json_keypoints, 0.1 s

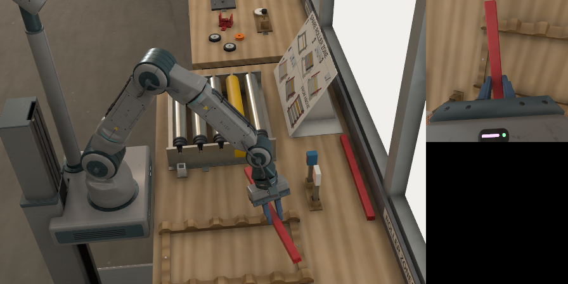R 550 -203 96, 15 -22 -96, -96 -25 -10, 23. Base. Camera 392 -1305 1367, 0 75 -66, 100 -6 -7
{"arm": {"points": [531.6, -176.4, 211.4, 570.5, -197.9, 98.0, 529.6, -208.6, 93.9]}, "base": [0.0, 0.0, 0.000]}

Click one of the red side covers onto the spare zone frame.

{"arm": {"points": [511.6, -120.7, 221.4, 541.1, -137.9, 105.9, 523.4, -147.3, 104.5]}}
